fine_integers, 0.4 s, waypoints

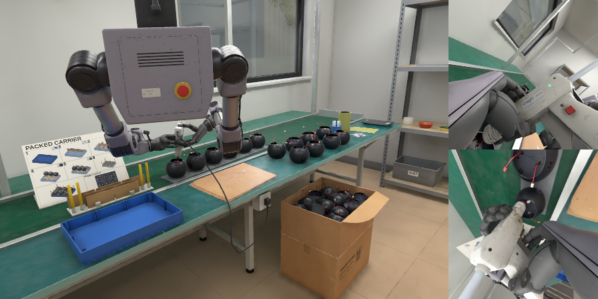R 526 -58 248, -5 98 21, 1 21 -98, 63, tips 15 7 124, 24 85 126, 5 85 126, -14 79 122, -35 79 110. L 590 -58 196, -24 -96 -11, -96 25 -8, 39, tips 15 -17 125, 23 -71 125, 5 -71 125, -13 -67 121, -32 -66 109. Base. Camera -949 7 605, 94 -19 -29, -21 -98 -4
52604,-5769,24802,-13589,-439,281,6321,1461,691,12432,2398,8534,12571,500,8490,12568,-1367,7937,12175,-3483,7931,10969,58975,-5760,19627,10472,-14615,10338,3858,1538,-1719,12454,2262,-7082,12536,500,-7072,12530,-1252,-6659,12140,-3195,-6553,10892,0,0,0

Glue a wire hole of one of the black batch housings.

52439,-5929,24578,-13587,-432,254,4845,1543,1694,12400,2327,8164,12587,500,8177,12517,-1321,7922,12172,-3495,7911,10971,58850,-6011,19589,10529,-14551,10282,2358,2303,-6047,10847,2064,-4610,11651,500,-5705,12123,-1304,-6326,12090,-3182,-6499,10863,-15,4,-2
